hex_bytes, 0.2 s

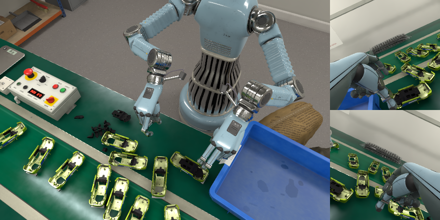R -49 761 452, 23 96 -14, -49 -1 -87, 15, tips 18 62 127, 16 117 127, 7 69 81, -9 63 71, -20 60 61. L 136 745 346, -25 96 12, 48 1 87, 76, tips 17 -43 128, 25 -136 127, 7 -135 127, -10 -63 72, -21 -61 63. Camera 898, -1 82 57, 100 1 0

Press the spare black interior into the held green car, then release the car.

7D17F77D57FC7F6800DCB8008008008008008008008008008008008008008008007ED8267C37E67DC80C4AA800800800800800800800800800800800800800800800
